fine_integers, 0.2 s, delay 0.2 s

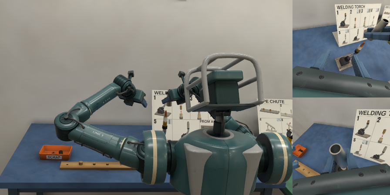R 569 87 287, 71 44 -55, 53 -85 1, 25. L 513 229 289, 70 -39 -59, -51 -86 -4, 60. Base. Camera -1068 371 766, 96 -11 -27, -10 -99 5
56914,8686,28710,-24570,-7090,-13359,2471,51278,22877,28912,25314,-7254,12962,6030,0,0,0

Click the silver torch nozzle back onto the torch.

57000,9813,27208,-24554,-7033,-13256,0,51111,23595,29022,25422,-5979,13243,6030,3,0,0
